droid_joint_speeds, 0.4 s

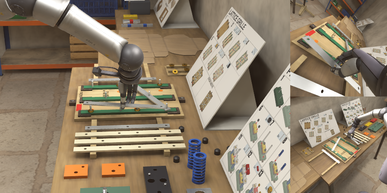R joints 131 53 3 72 0 -62 -102, 469 -369 65, -10 4 -99, 42 91 -1, 15, tips 14 26 104, 18 53 105, 3 53 105, -10 53 102. Torso joints 727. Base. Camera 113 -1562 628, 30 86 -40, 94 -33 1

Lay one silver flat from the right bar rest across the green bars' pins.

[0.61, -0.25, -0.39, 1.19, 0.41, 1.41, 0.77, 0.99, -0.003, 0.001, -0.001, 0.000, 0.000, 0.000, 0.000, 0.000, 0.000, 0.000, 0.000, 0.000, 0.002, 0.000, 0.000, 0.000]
